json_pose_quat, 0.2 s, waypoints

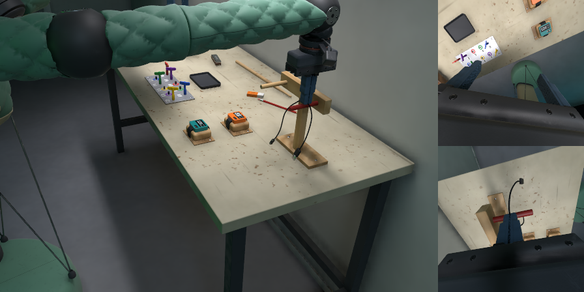R 989 165 215, 0 1 -100, -78 -63 0, 1. L 585 407 337, 0 0 -100, 0 -100 0, 110. Camera 996 -760 643, -20 82 -53, 97 24 2
{"right": {"position": [0.989, 0.165, 0.215], "rotation": [0.002, -0.903, 0.429, 0.002], "gripper": 0.001}, "left": {"position": [0.585, 0.407, 0.337], "rotation": [0.000, 1.000, 0.000, -0.001], "gripper": 0.110}}

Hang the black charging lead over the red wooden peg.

{"right": {"position": [0.989, 0.166, 0.214], "rotation": [0.003, -0.903, 0.429, 0.000], "gripper": 0.000}, "left": {"position": [0.585, 0.407, 0.336], "rotation": [0.000, 1.000, 0.000, 0.000]}}
